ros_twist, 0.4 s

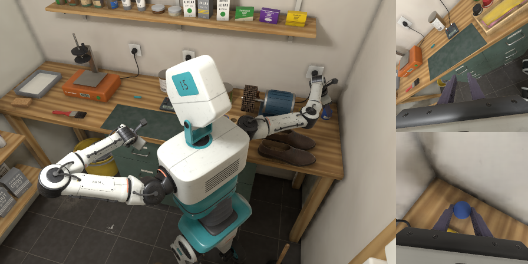R 3 -904 47, -26 -40 -88, -84 54 0, 51. L 406 110 184, 53 -37 -76, -84 -33 -42, 33. Base. Camera -486 425 1149, 55 -42 -72, -62 -78 -3

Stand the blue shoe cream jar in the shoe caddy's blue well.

right_twist: {linear: {x: 0.004, y: 0.008, z: 0.091}, angular: {x: 0.00, y: 0.00, z: 0.00}}
right_gripper: {position: 0.041}
left_twist: {linear: {x: 0.000, y: 0.000, z: 0.000}, angular: {x: 0.00, y: 0.00, z: 0.00}}
left_gripper: {position: 0.033}
cmd_vel: {linear: {x: 0.000, y: 0.000}, angular: {z: 0.000}}
